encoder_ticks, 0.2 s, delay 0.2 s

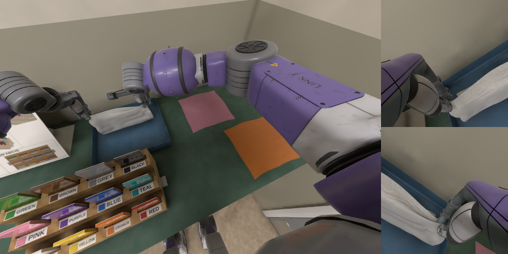R joints 104 8 -99 77 -132 64 -107, 586 78 133, 0 0 -100, 99 16 0, 0, tips 16 44 122, 21 57 124, 4 56 124, -13 53 122. L joints 95 62 -82 105 48 -64 61, 554 284 164, 1 0 -100, -99 -16 -1, 0, tips 13 -38 125, 21 -49 125, 4 -48 125, -12 -47 121. Torso joints 465. Base. Head -15 55. Camera 140 -19 542, 56 -15 -82, -26 -97 0
3234,2141,925,2930,551,2779,833,0,16,44,122,21,57,124,4,56,124,-13,53,122,3128,2757,1116,3247,2598,1319,2740,0,13,-38,125,21,-49,125,4,-48,125,-12,-47,121,465,0,0,2048,1877,2673

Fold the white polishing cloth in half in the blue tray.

3216,2159,910,2981,516,2789,879,0,16,49,119,21,51,122,4,55,123,-13,54,122,3098,2775,1109,3285,2564,1324,2775,0,16,-56,118,20,-39,121,4,-43,123,-12,-48,121,465,0,0,2048,1879,2673
